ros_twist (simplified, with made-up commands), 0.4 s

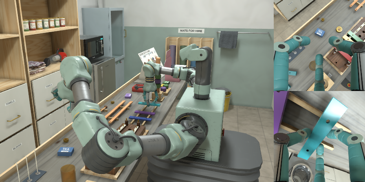R 404 -543 50, 0 0 -100, 1 -100 0, 33, tips 0 -27 147, 20 13 145, -20 13 145. L 492 248 326, 53 -53 -67, -38 -85 37, 43, tips 0 30 147, 26 -15 146, -25 -15 147. Base. Camera -67 1060 665, 31 -90 -30, -94 -33 -1

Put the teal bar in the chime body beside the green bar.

right_twist: {linear: {x: -0.003, y: 0.149, z: 0.121}, angular: {x: 0.00, y: 0.00, z: 0.00}}
right_gripper: {position: 0.018}
right_thumb: {thumb_x: 0.000, thumb_y: 0.003, thumb_z: -0.001}
right_index: {index_x: -0.003, index_y: -0.005, index_z: -0.003}
right_middle: {middle_x: 0.005, middle_y: -0.004, middle_z: -0.001}
left_twist: {linear: {x: 0.000, y: 0.000, z: 0.000}, angular: {x: 0.00, y: 0.00, z: 0.00}}
left_gripper: {position: 0.044}
left_thumb: {thumb_x: 0.000, thumb_y: 0.000, thumb_z: 0.000}
left_index: {index_x: 0.000, index_y: 0.000, index_z: 0.000}
left_middle: {middle_x: 0.000, middle_y: 0.000, middle_z: 0.000}
cmd_vel: {linear: {x: 0.000, y: 0.000}, angular: {z: 0.000}}
